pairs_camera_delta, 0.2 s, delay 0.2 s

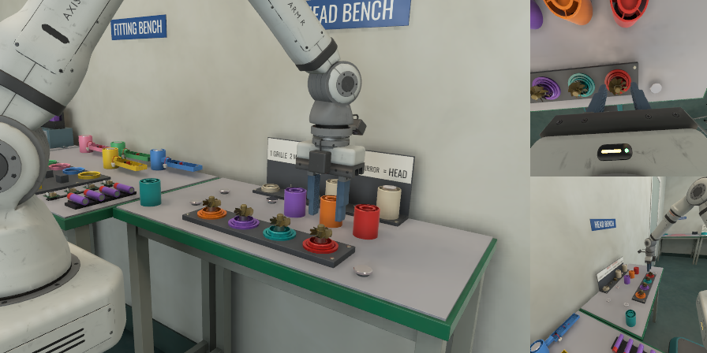R 110 61 743, -2 97 24, 79 16 -59, 43. Camera 315, 2 -97 -24

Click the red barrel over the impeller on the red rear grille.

position x=+68 y=-28 z=+53 rotation rx=-0.1 ry=+0.0 rz=+0.1 grip=+21
